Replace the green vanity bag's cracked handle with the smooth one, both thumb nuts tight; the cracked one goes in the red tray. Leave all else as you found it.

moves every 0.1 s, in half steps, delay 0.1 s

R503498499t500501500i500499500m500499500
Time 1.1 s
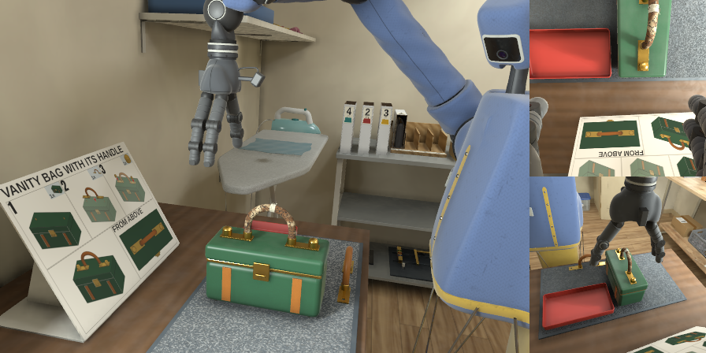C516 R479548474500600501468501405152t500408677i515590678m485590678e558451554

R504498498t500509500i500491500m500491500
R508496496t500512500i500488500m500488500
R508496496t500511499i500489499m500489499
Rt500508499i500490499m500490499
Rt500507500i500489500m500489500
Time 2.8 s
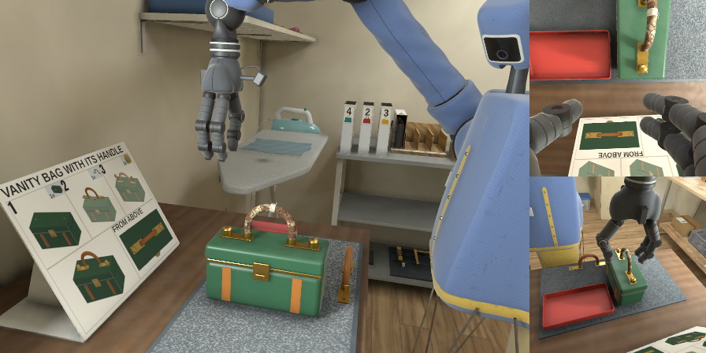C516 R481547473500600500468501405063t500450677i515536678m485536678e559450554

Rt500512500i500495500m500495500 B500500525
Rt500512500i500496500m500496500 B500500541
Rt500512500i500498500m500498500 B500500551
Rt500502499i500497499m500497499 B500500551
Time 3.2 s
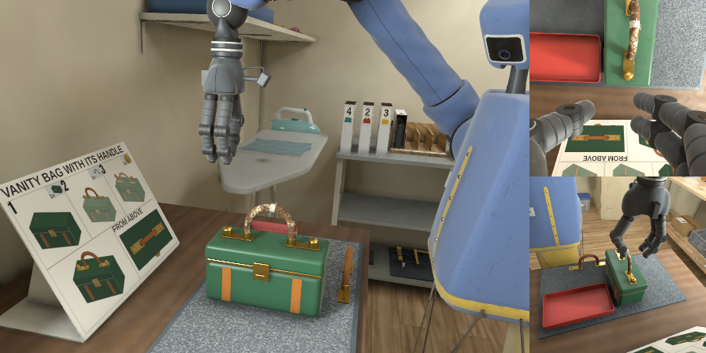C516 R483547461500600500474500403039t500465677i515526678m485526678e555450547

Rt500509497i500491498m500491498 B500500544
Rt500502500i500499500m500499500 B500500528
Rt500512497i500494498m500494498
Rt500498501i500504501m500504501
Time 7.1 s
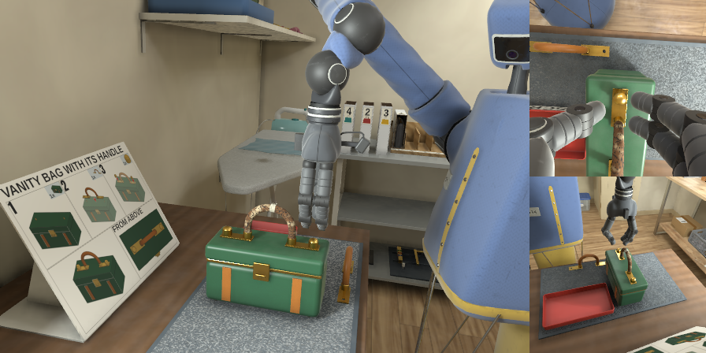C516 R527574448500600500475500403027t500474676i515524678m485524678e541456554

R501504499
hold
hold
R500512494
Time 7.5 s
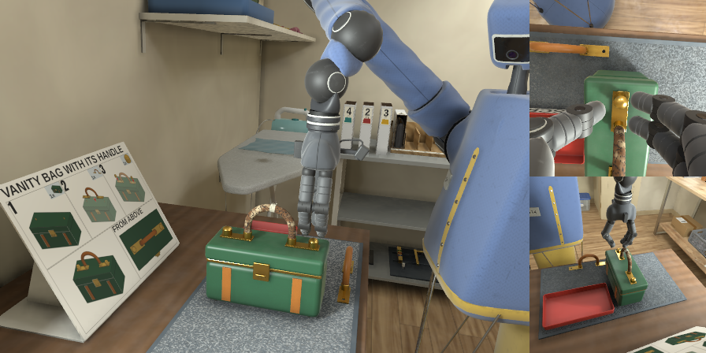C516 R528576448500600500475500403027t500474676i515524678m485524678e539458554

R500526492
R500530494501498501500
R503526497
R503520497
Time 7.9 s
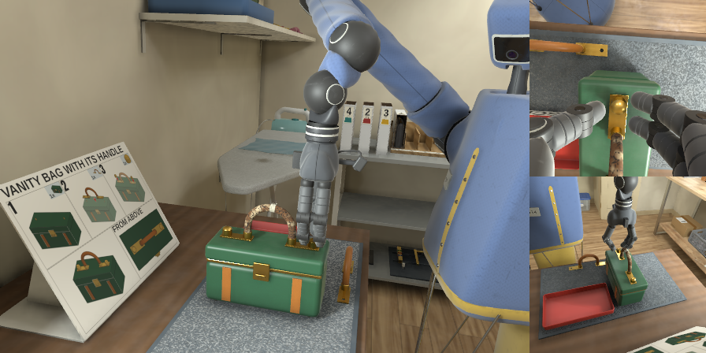C516 R527582447500600500476500403027t500474676i515524678m485524678e537461552

R501514499
hold
hold
R503500497
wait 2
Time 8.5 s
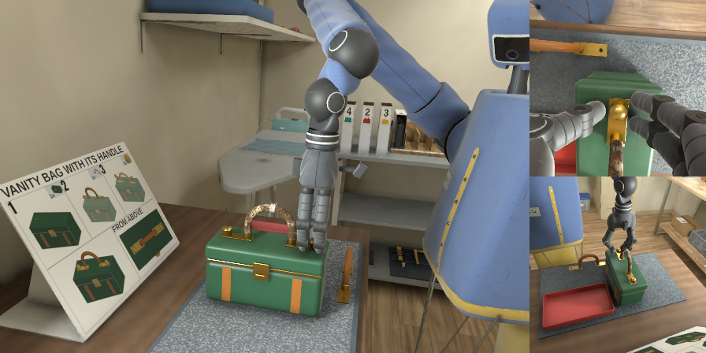C516 R527585447500600500476500403027t500474676i515524678m485524678e536462551

R501494499500506500500
R503490500500512500500t500503500i500497500m500497500
R504492501500514500500t500503499i500498499m500498499e500500508
R504496504500512500500t500508497i500494498m500494498e500500508
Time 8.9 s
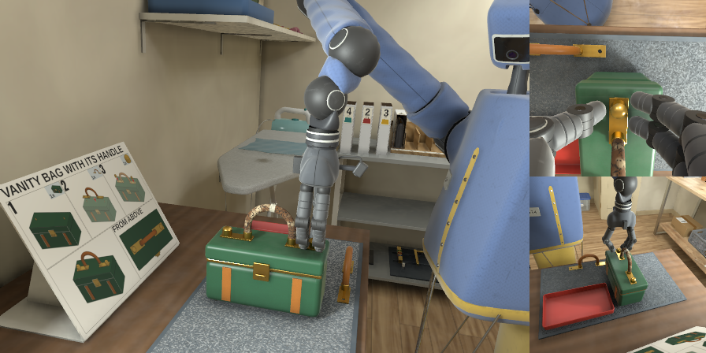C516 R527584447500600500470500405025t500476676i515523678m485523678e536462551

Rt500504500i500495500m500495500
R501500499t500507501i500492501m500492501
Rt500501500i500499500m500499500
Rt500500501i500499501m500499501
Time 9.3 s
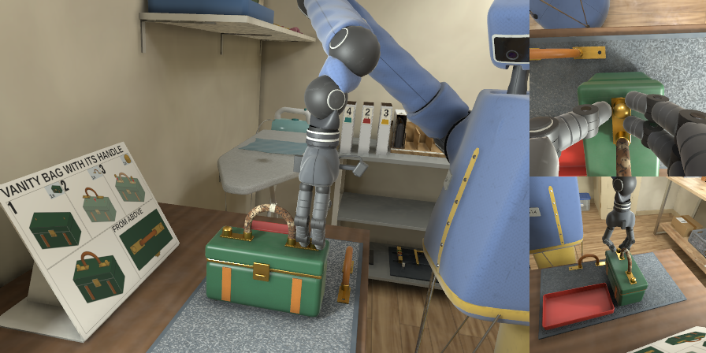C516 R528584448500600500466500406012t500483676i515516678m485517678e536462552

Rt500501500i500499500m500499500
R503498500500496500500t500507498i500494498m500494498
R501498499500468500500t500513495i500489496m500489496
R500500500500438500500t500514494i500489495m500488495e513484496
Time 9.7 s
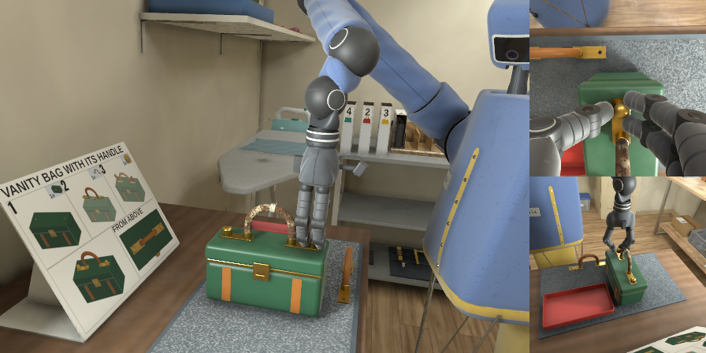C516 R528584448500600500471500404008t500485675i515515677m485516678e536462552

R499498499500418500500i500490497m500489496
R499498499499408501500i500492497e521476493
R500500497499412501500i500493498
R500500497500424500500t500510496i500495498m500491497
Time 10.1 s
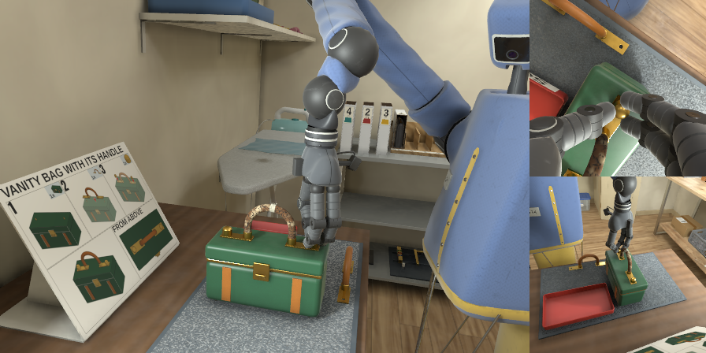C516 R527584448500600500534500406005t500486675i515512676m485514677e540457551

R500498497500454500500t500504499i500498500m500497499
Rt500499500i500501500m500501500e507492496
Rt500498500i500502500m500502500
R503498497500504500500t500497500i500503500m500503500
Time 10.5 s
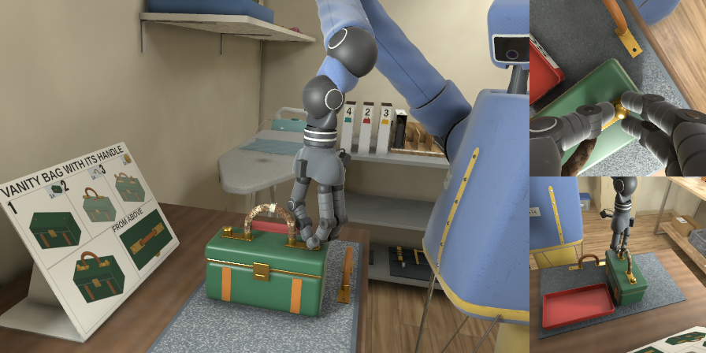C516 R527583448500600500559500419007t500485676i515513677m485515678e543454550

R501498499500530500500i500503500m500503500
R503498500500560500500t500498500
R506500500500580500500i500502500e477526508
R506500500500592500500i500501500
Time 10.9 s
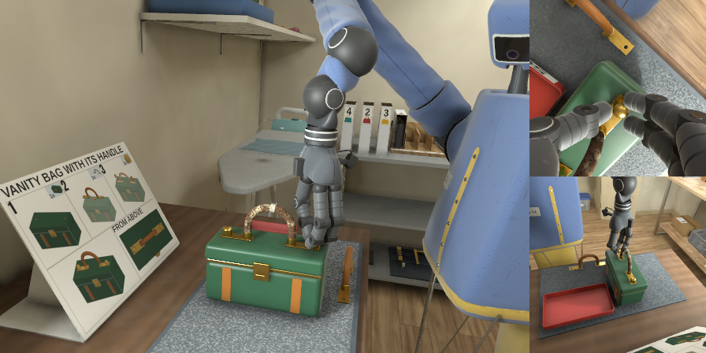C516 R527583448500600500531500405013t500482676i515516677m485518678e541456551

R504498499501596499500e476530507
R504498499501596499500t500500501i500501501
R504498496501590501500t500503501i500498501m500496500
R504498496500580500500i500501501e480524503
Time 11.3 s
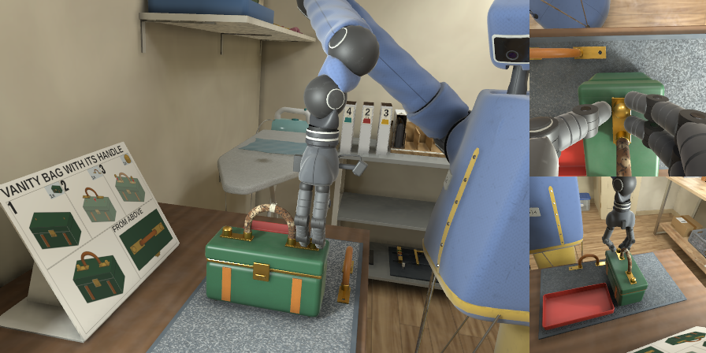C516 R528583448500600500459500409014t500481676i515517677m485518678e536462553

R503500497500552500500t500504500i500502500
R503500500500520500500t500501499i500499500m500501500
R503500497500504500500t500506497i500494498m500497498
Rt500511495i500489497m500492497
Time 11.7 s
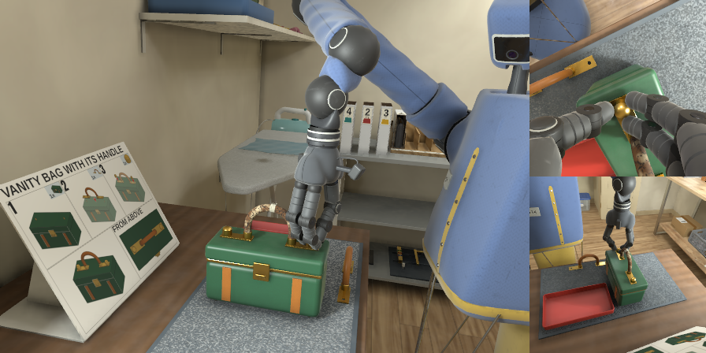C516 R528584448500600500432500426010t500484676i515517678m485516678e533466553

R501500499500478500500
R500500500500446500500t500508497i500493498m500494498
R500500500501422501500t500508497m500494498e518478493
R499500499501412501500t500510496i500492497m500493498
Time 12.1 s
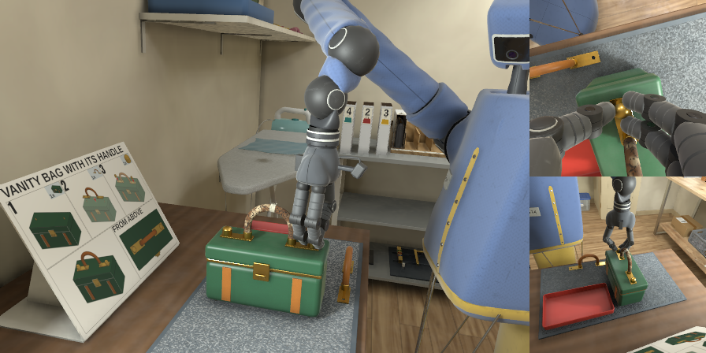C516 R528584448500600500455500411006t500486675i515514677m485514677e534465553

R499498499500408500500t500512495i500491496m500492497e521474493
R499500499500406500500i500490496m500491497
R500500497499408501500t500513495e523474489
R500500497500416500500m500491497
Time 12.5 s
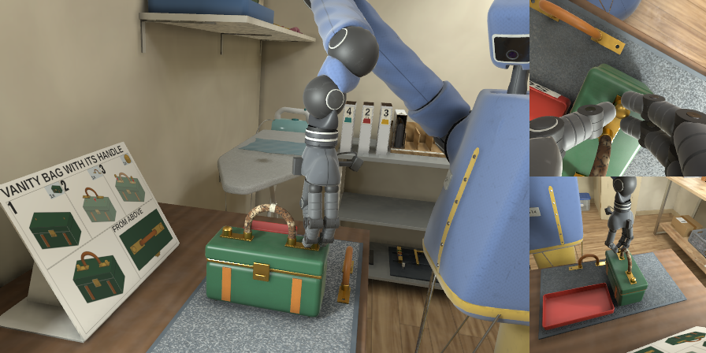C516 R527584448500600500524500403004t500486675i515513677m485514677e539458551

R500500497500436500500
R501502496500468500500t500511495i500494498m500492497
R503502497t500507497i500498499m500495498
Rt500503499i500501501m500498500
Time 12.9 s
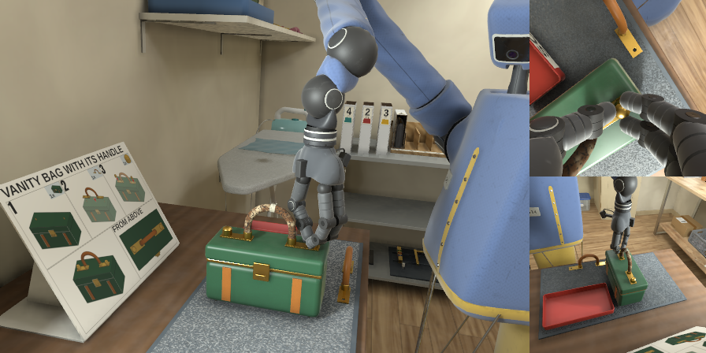C516 R527583448500600500559500419004t500486676i515512676m485513677e542454550

hold
Rt500502499m500499499
R503500497t500501500i500499500m500499500
R501500499t500499500i500501500m500501500
R499500499t500498500i500502500m500502500
Rt500497500i500504500m500504500
R496500499t500494500i500506500m500506500
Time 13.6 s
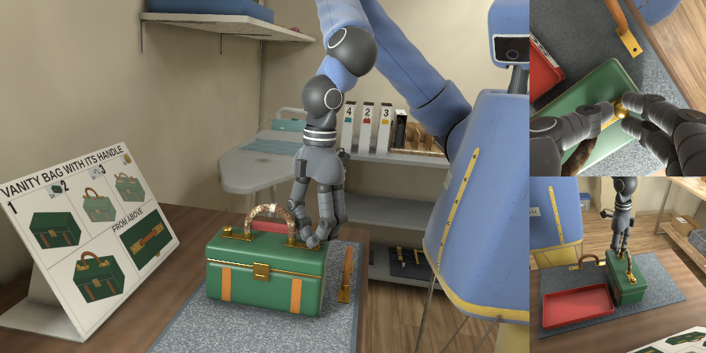C516 R526583448500600500559500419008t500484676i515514677m485515677e542454550

Rt500494500i500509501m500507501
R496500499i500509502m500507501
R497500497i500508502m500505501
Rt500499500i500506501m500501500
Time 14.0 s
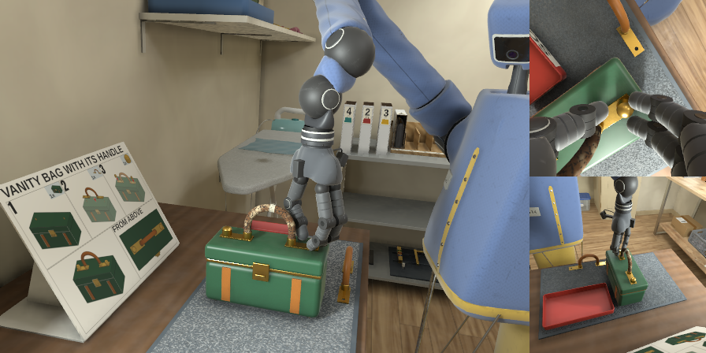C516 R525584448500600500559500419023t500478676i515523678m485523678e542455550

Rm500499500
Ri500498500
Ri500496500
R504498499t500501500i500495500m500498500
R508498497t500502500i500499500
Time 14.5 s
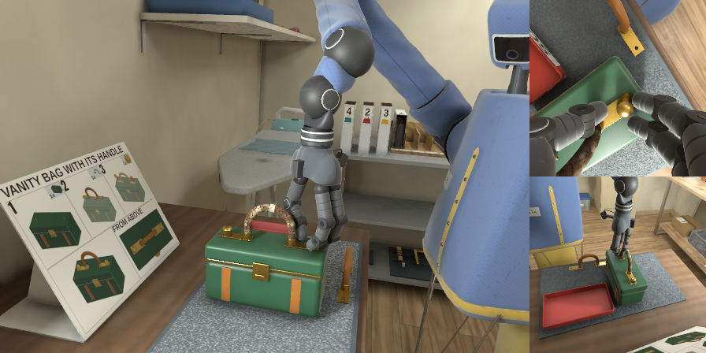C516 R525584448500600500559500419024t500477676i515524678m485523678e542455550

R511498497t500501500i500498499
Rt500502499i500497499m500498499
R504498499500512500500t500499500i500498500m500499500e500502500
R503498500500542500500t500502500i500498500m500498500
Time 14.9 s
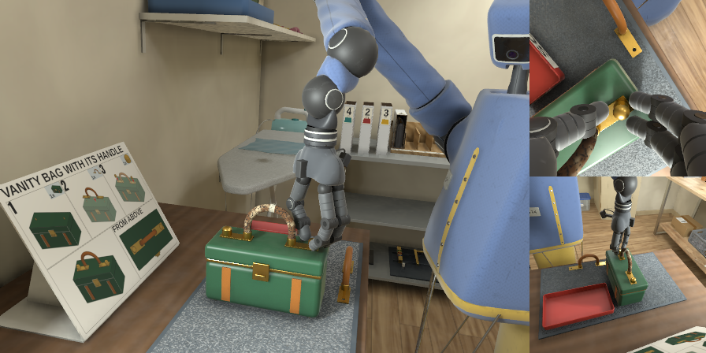C516 R527583448500600500559500419020t500479676i515521678m485521678e542455550

R504498501500570500500t500506498i500496499m500495499
R504500501500586500500t500499500i500500501m500500501e475526508
R504500499501594499500t500497501i500501501
R506498497501594499500m500502501e476528504
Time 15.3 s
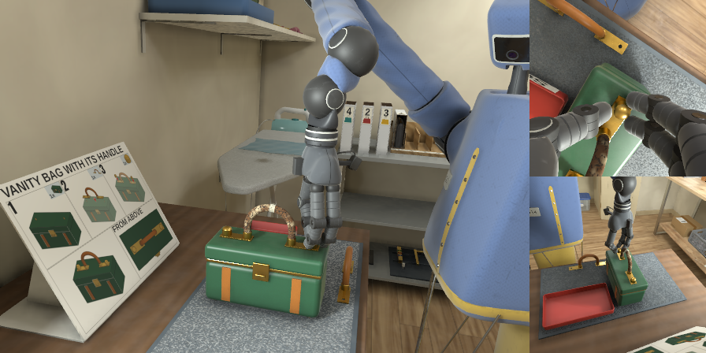C516 R527583448500600500515500401014t500482675i515519677m485519678e539458552

R506498497500592500500t500502501i500496500m500496500
R504498499500586500500t500504501i500494500m500494500e480526506
R504500499501572499500t500505500
R503500497500542500500t500502500i500498500m500498500
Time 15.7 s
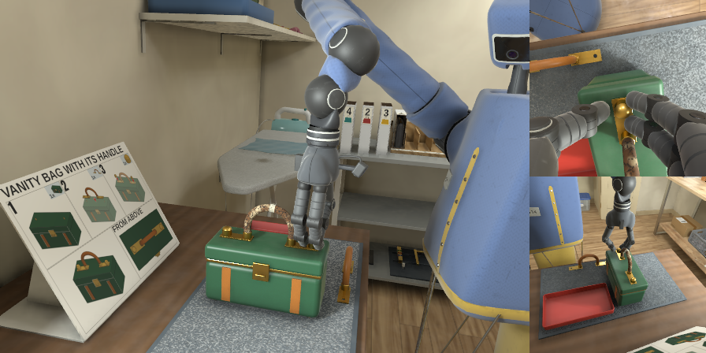C516 R528583448500600500447500415015t500481677i515518679m485518679e534464553

R503500497500514500500t500502498i500498498m500497498
Rt500506497i500495497m500494497
R501498499501496501500t500510496i500492497m500491496
R501498499501468501500t500508497i500493498m500492497
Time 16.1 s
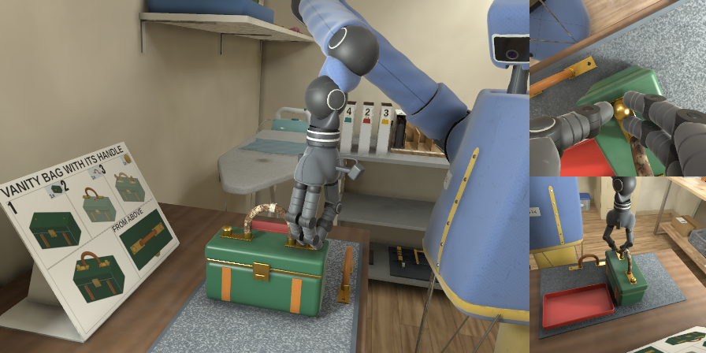C516 R528584448500600500432500427009t500484675i515515677m485516678e533466553

R500496500500438500500t500505498i500495498m500495498e516482499
R500498500500418500500t500505498m500495498
R500498500500410500500t500507497i500494498m500493498e520476494
R499498499500408500500t500508497
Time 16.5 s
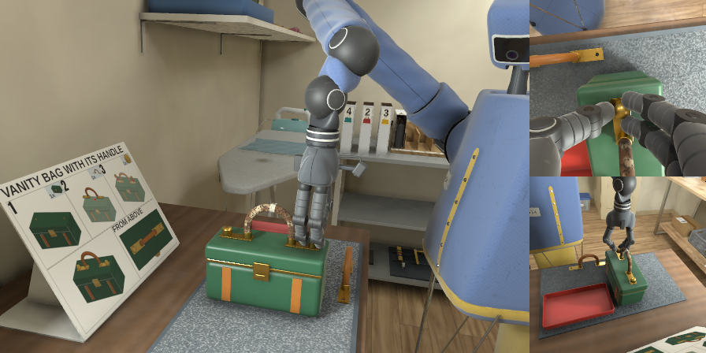C516 R528584448500600500467500405006t500485675i515513677m485514677e536463552

R499498499499406501500e521474493
R500498497499410501500t500509497i500494498m500492497
R500500497500420500500
R500498497500444500500t500504499i500497499m500497499e514486492
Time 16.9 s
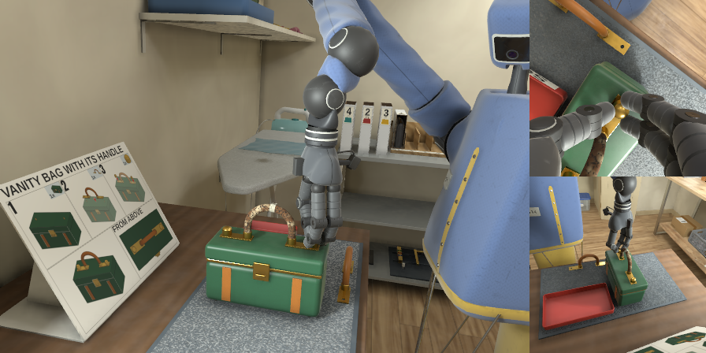C516 R527583448500600500537500407005t500485675i515512677m485514678e541456551

Rt500499500i500501500m500501500
Rt500498500i500502500m500502500
Rt500497500i500503500m500503500
R501498499500520500500t500497500i500504500m500504500
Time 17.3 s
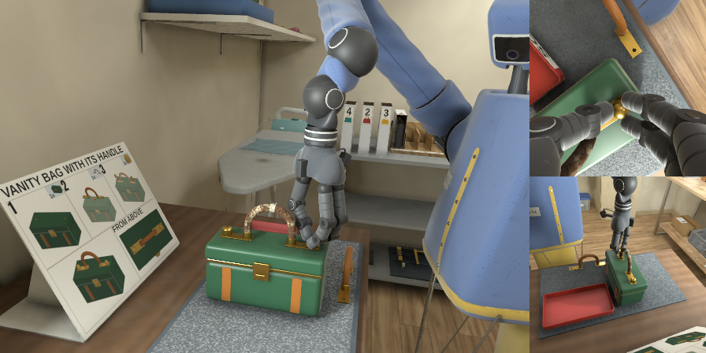C516 R527583448500600500558500419008t500483676i515513677m485515678e543454550

R504498499500552500500
R503498500500576500500i500503500m500503500e480524508
R504500499500588500500t500499500i500503500
R506498500500596500500t500498500e475528508
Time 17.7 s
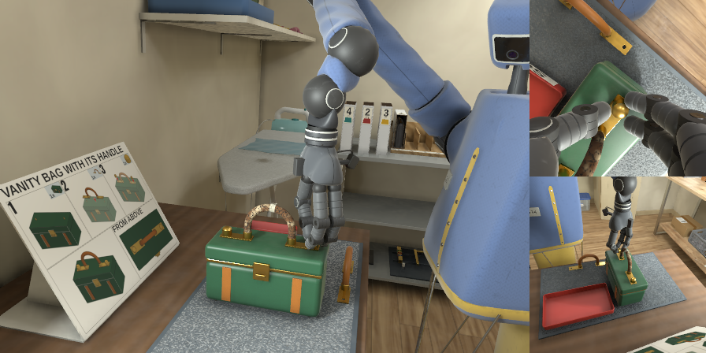C516 R527583448500600500527500404015t500481676i515517677m485519678e540457551

R506498500501598499500i500502501
R506498497501592499500t500503501i500497501m500496500
R504500496500582500500e480526503
R503498497500562500500i500495500m500496500
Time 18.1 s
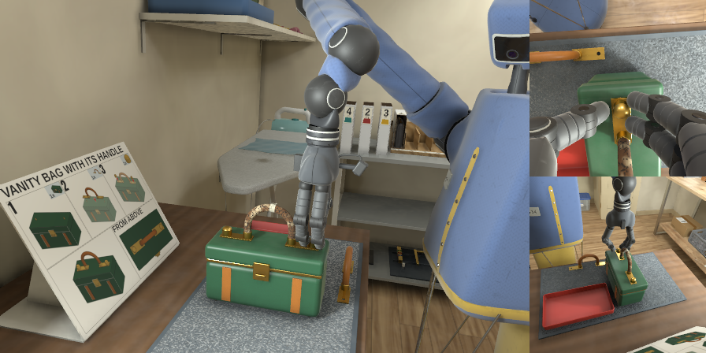C516 R528583448500600500456500410017t500480676i515519678m485519678e534464553

R504500499500530500500t500501500i500499500m500500501
Rt500503498i500497499m500498499
Rt500507497i500495498m500495498
R501498499500486500500t500511496i500492497m500491497
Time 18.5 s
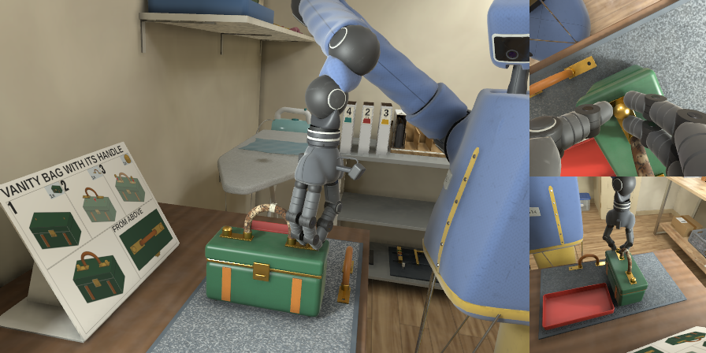C516 R528583448500600500432500427011t500483676i515516678m485517678e532466553

R500498500501456501500i500492497
R499498499501430501500m500492497e518478493
R499498499500414500500t500509496i500492497m500492497
R499498499500408500500i500493498e521474493
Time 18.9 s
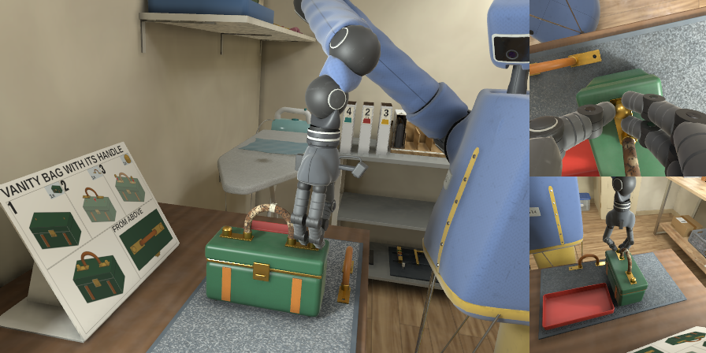C516 R528583448500600500458500409006t500486676i515513677m485515678e535463553

R499500499500406500500i500494498m500492497
R500500497500408500500e521474490
R499500496499414501500
R499500496500426503500t500507497i500497499m500494498
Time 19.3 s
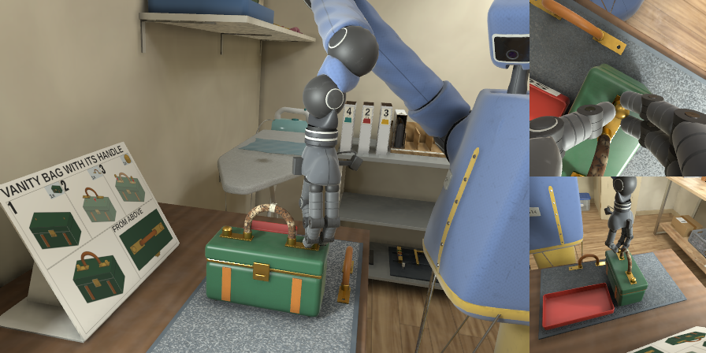C516 R527583448500600500527500404005t500486675i515512677m485514677e540457551

R500500497500458500500t500502499i500499499m500498499
R503498497500488500500t500499500i500501500m500501500
Rt500498500i500502500m500503500
R501498499500506500500t500497500i500503500m500504500
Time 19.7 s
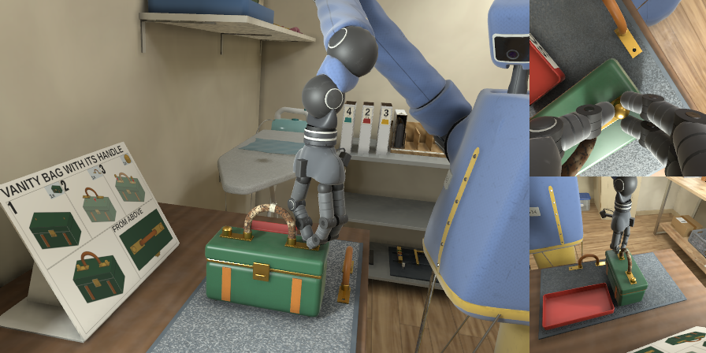C516 R527583448500600500559500419007t500484676i515512677m485515678e542455550

R501500499500534500500t500497500i500504500m500504500e492510503
R503500500500564500500i500504500m500503500
R506498500500582500500m500501500e477526508
R504498499500592500500i500502500
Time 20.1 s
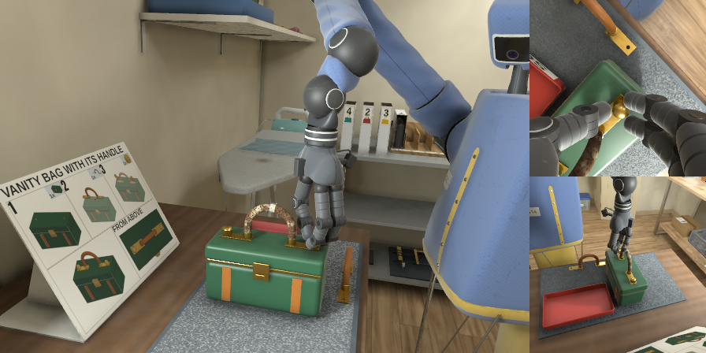C516 R527583448500600500536500407014t500481676i515516677m485519678e540457551

R504498499501596499500t500498500i500502501m500501500e476530507
R506498497501596499500t500501501i500501502m500499501
R506498497500590500500t500503500i500498501m500496500e479526504
R504500496500578500500t500504500i500496500m500496500
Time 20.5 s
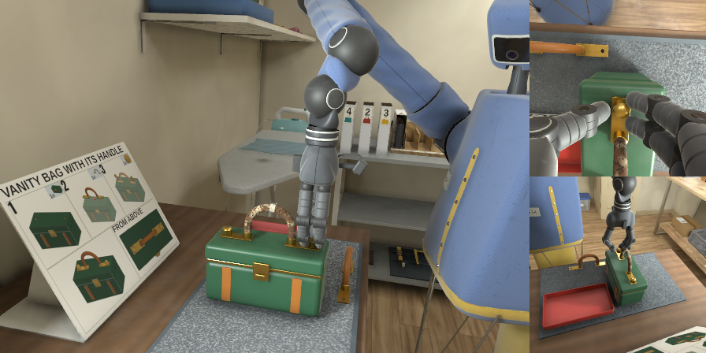C516 R528583448500600500465500406017t500480676i515519678m485520678e535463553

R503500497500548500500t500504500i500495500m500495500
R501500499500518500500t500501500i500499500m500499500
Rt500504498i500497498m500496498
Rt500508496i500494497m500494497
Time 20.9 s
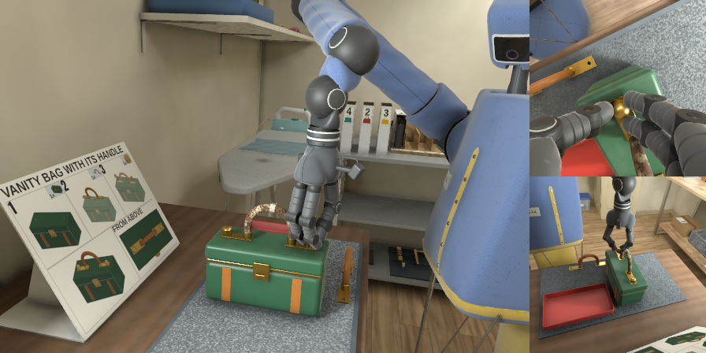C516 R528583448500600500432500427010t500484676i515515678m485516678e532466553

R501500499500474500500t500509496i500493497m500493497
R500498500501442501500t500509496i500492497m500493497e514482494
R500498500501422501500i500493498m500493498
R500498500500412500500t500508497m500494498e520476494
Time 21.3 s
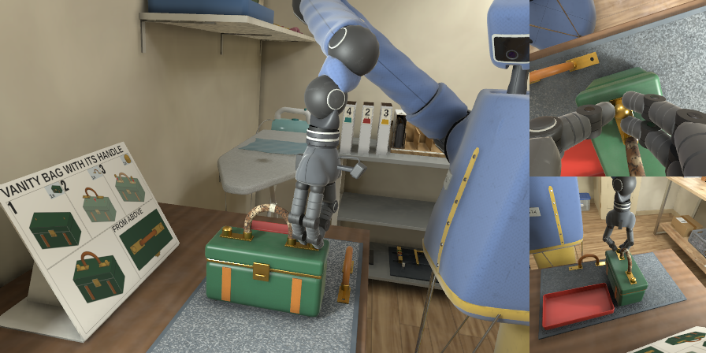C516 R528583448500600500449500414006t500486675i515514677m485514677e534464553

R499500499500406500500
R500500497500406500500e523474492
R500500497500410500500
R500500497500418500500
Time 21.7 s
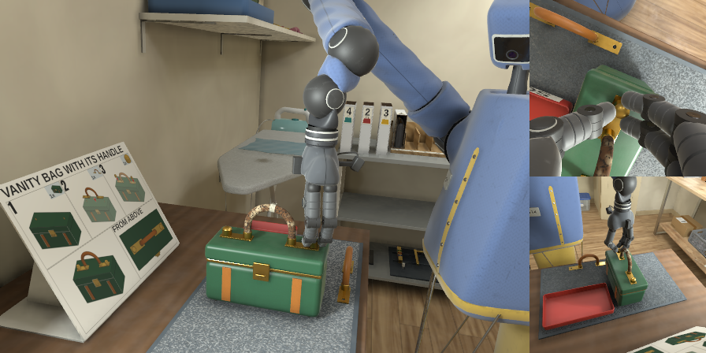C516 R527583448500600500517500401005t500486675i515513677m485513677e539458551

R500500497499438501500t500504499i500497499m500497499e516484493
R503500497499470501500t500501500i500499500m500499500
Rt500499500i500502500m500502500
Rt500498500i500503500m500503500
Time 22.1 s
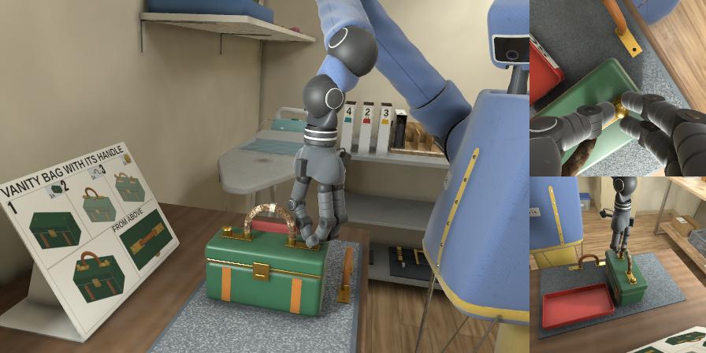C516 R527583448500600500559500419005t500485675i515513677m485513677e543454550

Rt500497500i500504500m500504500
hold
Rt500498499m500503500
R501498499t500497500i500504500m500504500
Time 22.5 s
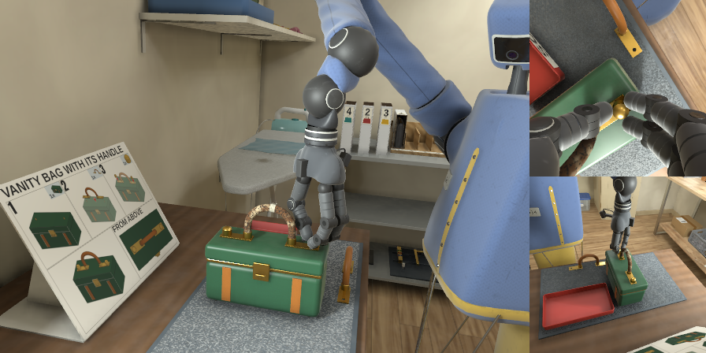C516 R527583448500600500559500419012t500482676i515517677m485517677e543454550

R500496500t500496501m500503501
R499496499t500496501i500504501m500503501
R497498500t500497501
R497498500
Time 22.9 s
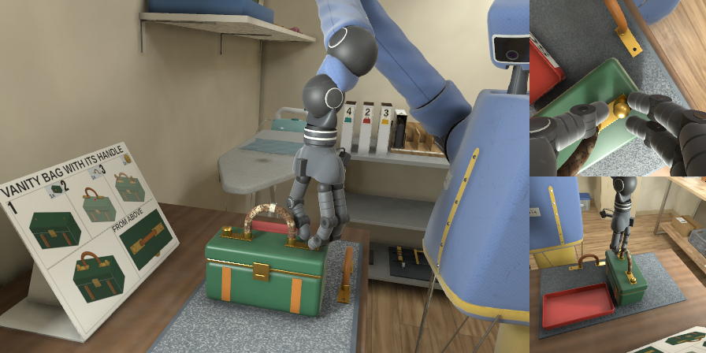C516 R526583448500600500559500419020t500478676i515521678m485521678e543454550

R494498500
R494498500
R496498499t500499500
hold
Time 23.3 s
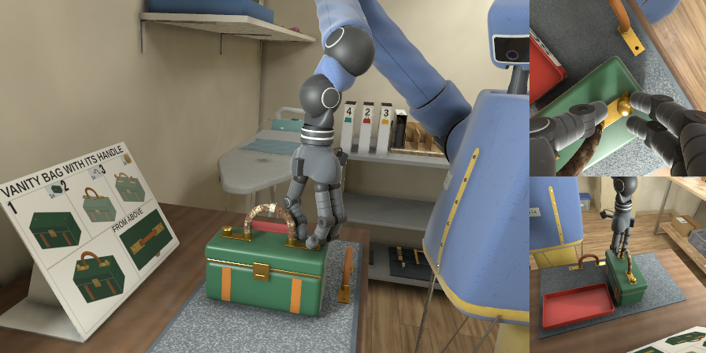C516 R525583448500600500559500419022t500477676i515523678m485521678e543454551

hold
hold
R500498500500532500500t500501500i500497499m500499500
R503498500500566500500t500505498i500495498m500497499
R503500500501584499500t500509497i500492497m500494498e477524506
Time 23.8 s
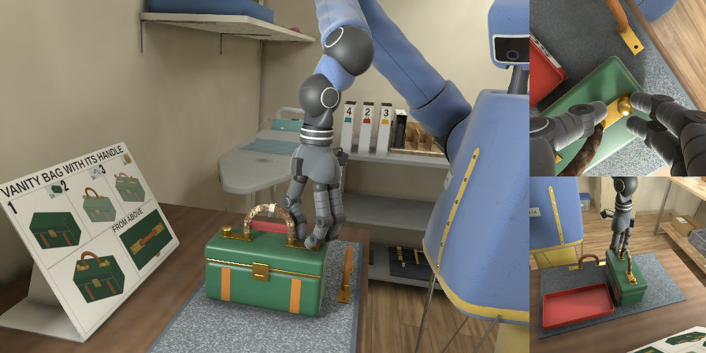C516 R525583448500600499550499414023t500477676i515523678m485521678e542456551

R503500500501594499500t500510496i500491497m500492497
R504498499501596501500m500494498
R504500499501594501500t500495503i500504502m500503502e477528506
R503498497501588499500t500497504m500501503
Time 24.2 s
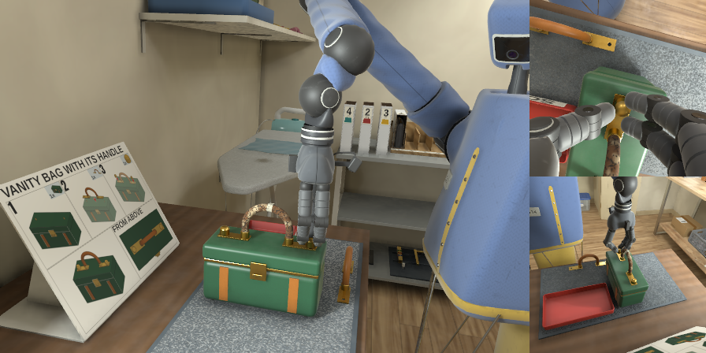C516 R525583448500600500484500401006t500487673i515516676m485514675e536462553

R503498497501578499500t500493503e482524504
R503500497500552500500t500496501m500497501
R504500499500522500500t500503499i500497499m500499499
Rt500501500i500499500m500499500
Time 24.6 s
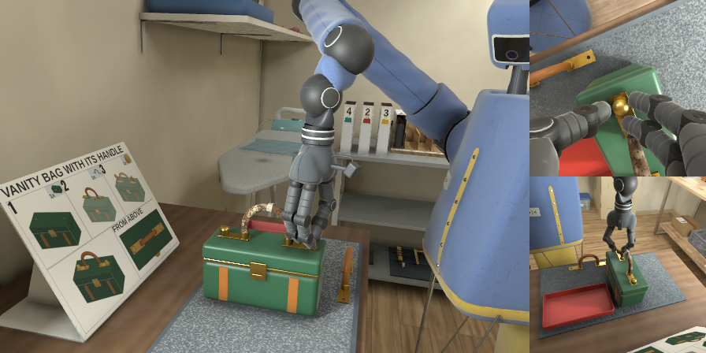C516 R526583448500600500434500425016t500480676i515521678m485515678e533466554

Rt500504500i500495500m500499500
R501498499500476500500t500503501
R500500500500444500500i500495500e511484497
R500500500501424501500t500502499i500498499m500498499
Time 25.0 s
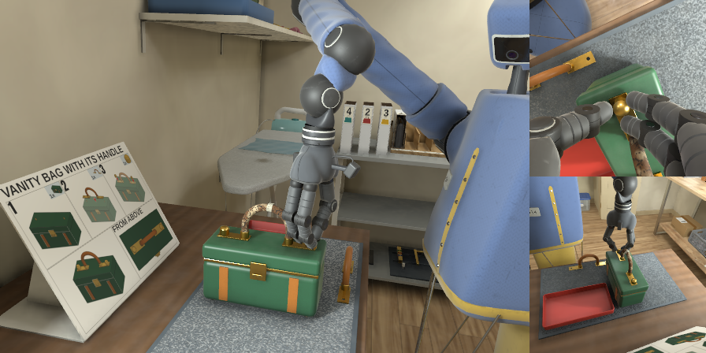C516 R526583448500600500438500422010t500483676i515518678m485514678e533466554

R500498500501412501500t500505497i500495498m500495498
R499498499499406501500t500509495i500491496m500492497e521476496
R499500499499406501500
R499498499500410500500t500508497i500491497m500494498e521476490
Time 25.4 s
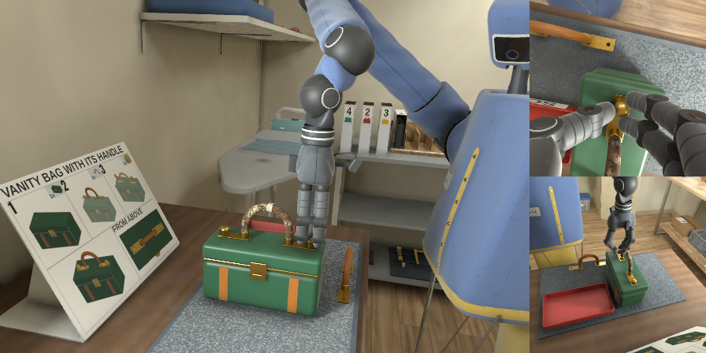C516 R525583448500600500498500400005t500486675i515517678m485511677e537460552

R499500499500418500500i500491497
R500500497500436500500t500504498i500494498m500497499
R501500499500466500500t500500499i500499500m500501500
Rt500498500i500501500m500502500
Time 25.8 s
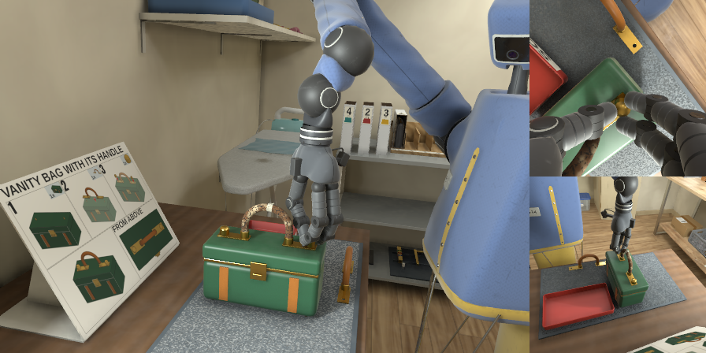C516 R525583448500600500556500417003t500488675i515517677m485509676e542455551

R503498500501502501500t500497500i500503500m500503500
R503498500501514501500t500496500i500504499m500504500e499500499
R503500500500542500500
R504500499500570500500i500502500m500504501e479522510
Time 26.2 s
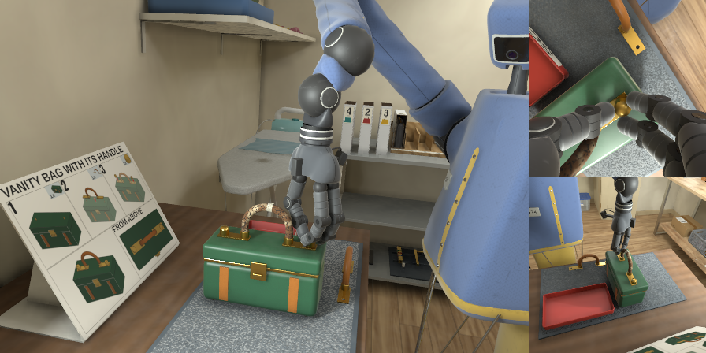C516 R525583448500600500556500417009t500484675i515520677m485511676e542455550

R504500499500588500500i500499501
R504498499500594500500e476530510
R504498499501596499500t500498501m500505501
R506496497501594499500t500500502i500496500m500499501e477528506
